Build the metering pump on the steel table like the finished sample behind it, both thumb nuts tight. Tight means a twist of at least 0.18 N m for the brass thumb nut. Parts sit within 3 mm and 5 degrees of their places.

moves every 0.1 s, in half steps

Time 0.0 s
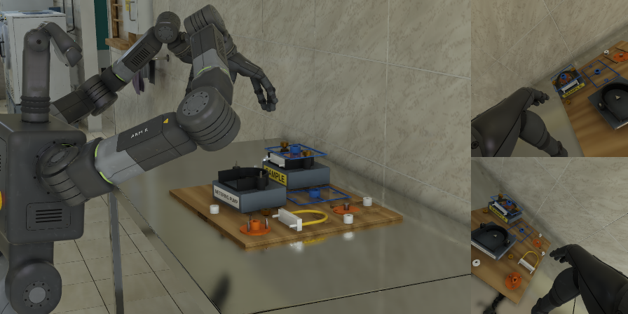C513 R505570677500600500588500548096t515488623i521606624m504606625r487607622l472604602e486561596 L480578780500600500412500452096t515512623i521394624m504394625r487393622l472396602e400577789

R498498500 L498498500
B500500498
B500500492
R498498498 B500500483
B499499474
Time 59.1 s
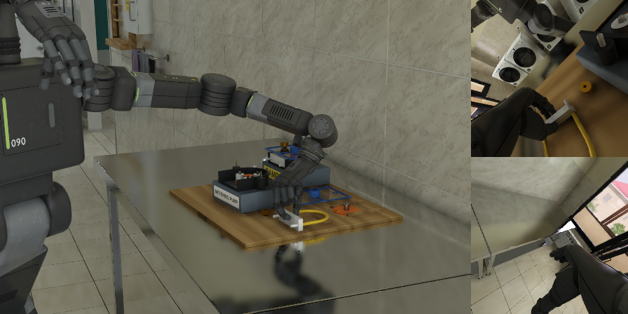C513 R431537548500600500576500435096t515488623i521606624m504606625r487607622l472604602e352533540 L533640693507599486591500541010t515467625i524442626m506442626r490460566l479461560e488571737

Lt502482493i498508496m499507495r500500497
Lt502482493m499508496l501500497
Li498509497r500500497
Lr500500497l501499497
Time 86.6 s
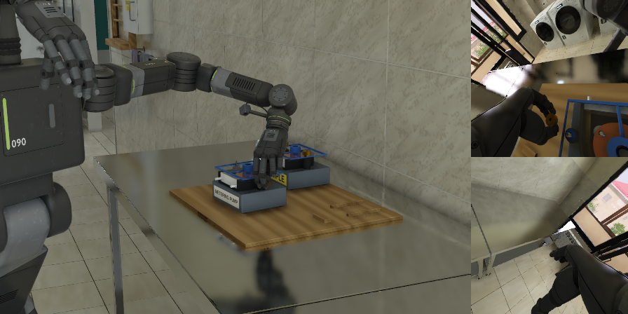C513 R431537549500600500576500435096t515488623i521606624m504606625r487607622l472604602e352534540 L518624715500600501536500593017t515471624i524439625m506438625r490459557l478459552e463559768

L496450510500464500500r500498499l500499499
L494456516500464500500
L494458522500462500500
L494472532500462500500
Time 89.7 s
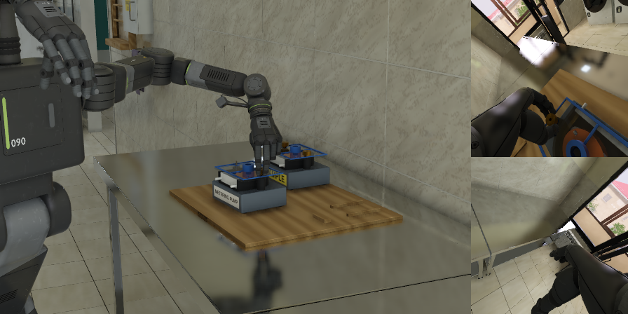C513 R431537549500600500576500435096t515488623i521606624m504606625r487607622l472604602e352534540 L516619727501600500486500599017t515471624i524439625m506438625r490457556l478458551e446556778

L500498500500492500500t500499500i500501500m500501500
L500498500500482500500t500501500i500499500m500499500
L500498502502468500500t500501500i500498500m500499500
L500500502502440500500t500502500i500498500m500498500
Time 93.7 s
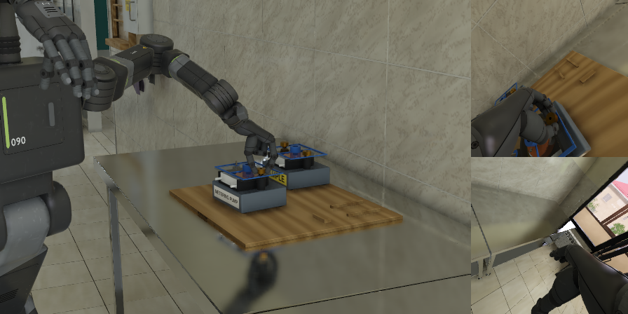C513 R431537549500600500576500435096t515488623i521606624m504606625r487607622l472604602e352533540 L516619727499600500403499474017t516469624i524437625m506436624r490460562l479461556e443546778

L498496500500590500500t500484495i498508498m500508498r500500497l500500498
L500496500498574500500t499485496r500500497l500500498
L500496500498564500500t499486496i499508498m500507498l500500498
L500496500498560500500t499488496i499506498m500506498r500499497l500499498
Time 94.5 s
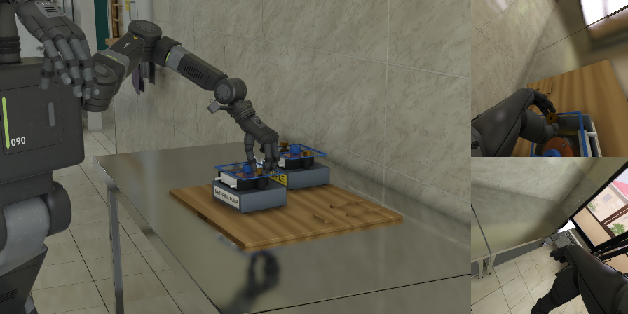C513 R431537549500600500576500435096t515488623i521606624m504606625r487607622l472604602e352533540 L516619727499600501422499563019t516470624i524436625m506436625r490459557l478459552e437539778

L500496500500566500500r499499499
L500496498498582502500i499506498m500505498r500498499
L500498496498596502500m500504498
L500498496500608500500t500495499m500503499
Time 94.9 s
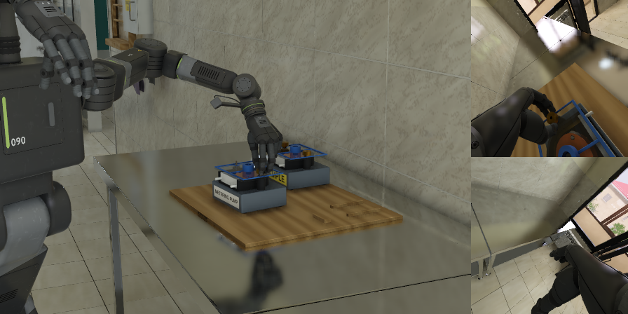C513 R431537549500600500576500435096t515488623i521606624m504606625r487607622l472604602e352533540 L517619728500600501465499594018t515469624i524435625m506436625r490457556l478459551e442551779

L500496496500616500500t500496499i499505499m500502499r500500501
L500496496500620500500l501500501
L500496496500620500500t500495499r500501501
L498498498500622500500t500493498
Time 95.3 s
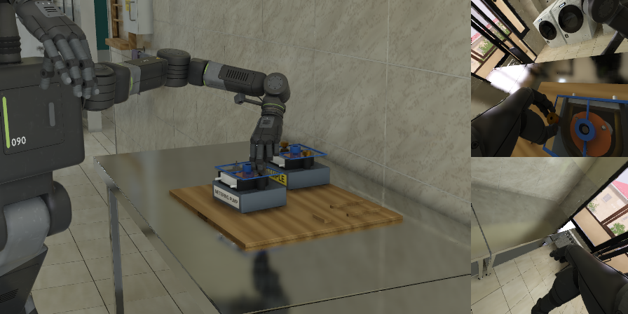C513 R431537549500600500576500435096t515488623i521606624m504606625r487607622l472604602e352533540 L517619727501600500544500590019t515470624i524435626m506437625r490457557l479459552e460557770

L498498498502622500500i499506498m500503499
L498498498502620500500
L498496498502606500500t500493498r500499499l500500499
L498496498502566500500t500491498i499507498
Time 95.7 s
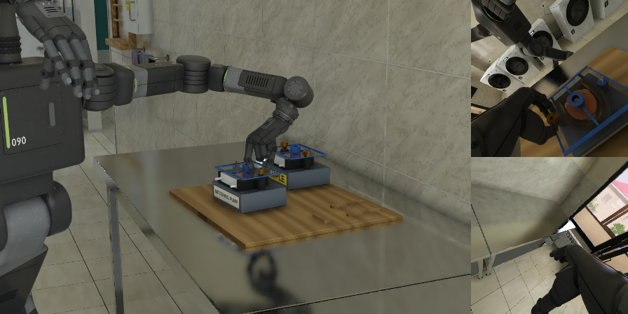C513 R431537549500600500576500435096t515488623i521606624m504606625r487607622l472604602e352533540 L517619727501600499595500530018t515469624i524435625m506437625r490457557l479459552e473560760

Lm500503499
L498498500502504500500i499508498
Li499507498
Lt501493498i499506498
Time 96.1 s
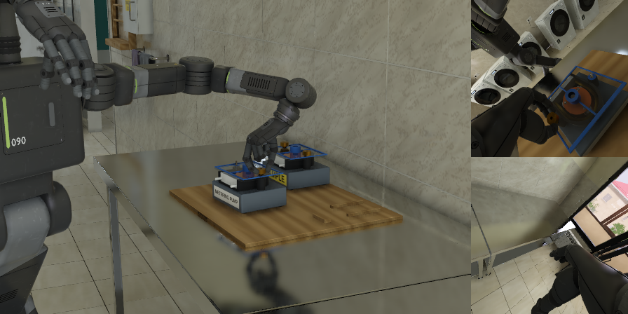C513 R431537549500600500576500435096t515488623i521606624m504606625r487607622l472604602e352533540 L517619727500600500598500519018t514469624i524435625m506437625r490457556l478459551e474561758

L498496500500490500500t500497499i499502499m500501499
L498496500500474500500t500501500i500499500m500499500
L498498500500442500500t500501500i500499500
L498498500500410498500t501502500i500498500m500498500
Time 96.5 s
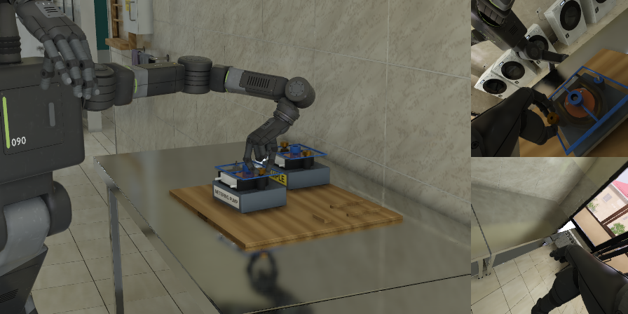C513 R431537549500600500576500435096t515488623i521606624m504606625r487607622l472604602e352533540 L517619727500600500595500531020t514470624i524434625m506436625r490457556l478459551e472560760

L498498502500388500500t501502500i500498500m500498500e442488556
L496496502500380500500t501503500i500496500m500496500
L496496500500378500500m500497500
L496496500500380498500t500503500i500499500r500502503l500500502
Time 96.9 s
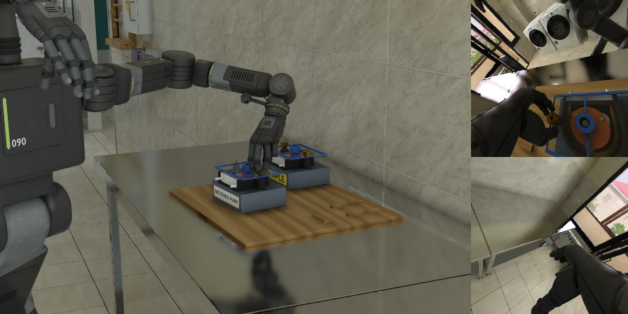C513 R431537549500600500576500435096t515488623i521606624m504606625r487607622l472604602e352534540 L517619727500600501547499588026t515473624i524431625m506432625r490457556l478459551e459557771

L496498500500378498500r500501503l500501503e404474550
L496498498498378498500r500502507l501502506
L496496498498388498500m500499500
L496496498498406498500r500500504l500500503
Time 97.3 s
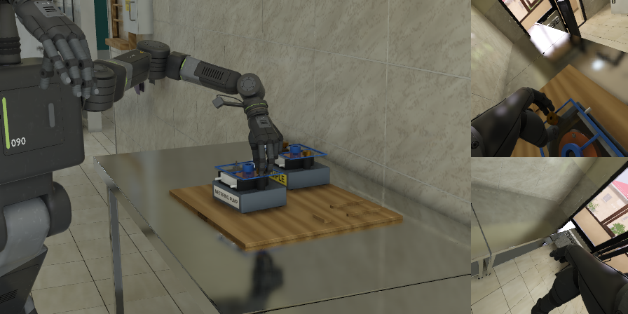C513 R431537549500600500576500435096t515488623i521606624m504606625r487607622l472604602e352534540 L517619727500600501467499594029t514475624i524431625m506431625r490459562l479460556e441550779

L498498498500416498500r500500502l500500502
L500498496500428500500r500500502l500500502
L500498496500440500500
L498498494498448500500r500501501e506446482
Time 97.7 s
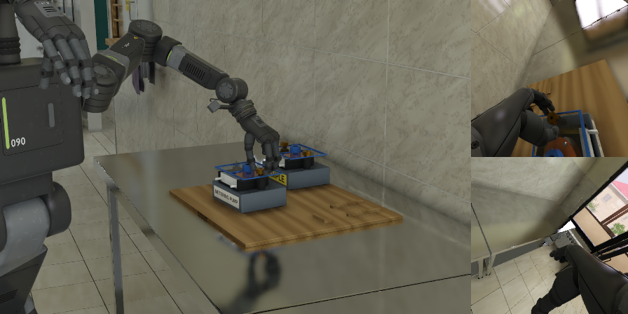C513 R431537549500600500576500435096t515488623i521606624m504606625r487607622l472604602e352534540 L516619728499600501419499559029t514475624i524431625m506430625r490459565l479461559e438536777

L496498496498450500500e502470488
L498496496500450500500
L498498498500440500500
L500496496500430498500
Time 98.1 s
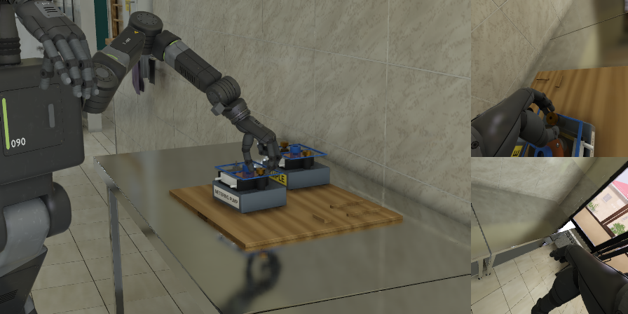C513 R431537549500600500576500435096t515488623i521606624m504606625r487607622l472604602e352534540 L516619727499600501404498527029t514475624i524431625m506430625r490460566l479461559e438533776

L502498496500424498500
L502498496500412500500
L502498498500396500500
L502498496500382500500
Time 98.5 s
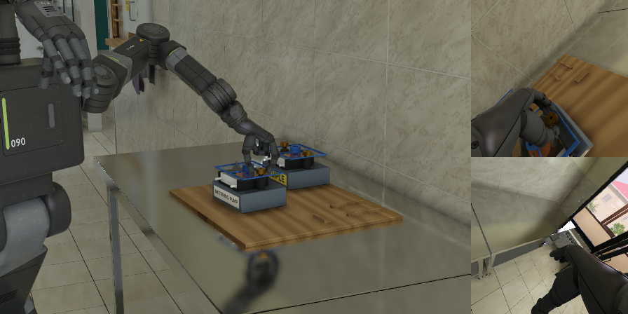C513 R431537549500600500576500435096t515488623i521606624m504606625r487607622l472604602e352534540 L516619727499600500403499477029t514475624i524431625m506430625r490460566l479461559e445541776

L502498496502380500500
L500498496502412500500
hold
L496498498502488502500
